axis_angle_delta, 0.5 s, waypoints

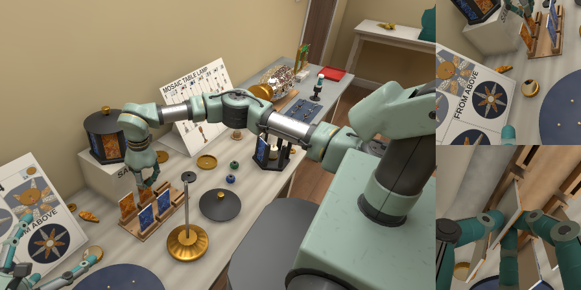R 615 -49 104, 0 0 -100, -100 2 0, 7, tips 0 -14 147, 10 6 147, -7 5 148. L 518 288 237, 41 -86 -30, -91 -42 -2, 142, tips 0 82 147, 71 -41 147, -71 -41 147. Base. Camera 85 393 767, 41 -68 -60, -84 -55 4

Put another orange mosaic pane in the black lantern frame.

right position: -2.4 -3.9 11.4; gripper: 5.5; thumb: 0.0 4.1 -3.6; index: -4.4 -2.6 -5.6; middle: 4.2 -2.6 -5.7
left position: 0.0 0.0 0.0; rotation: 0.52 -0.85 0.02 0.1
base: 0.0 0.0 0.0
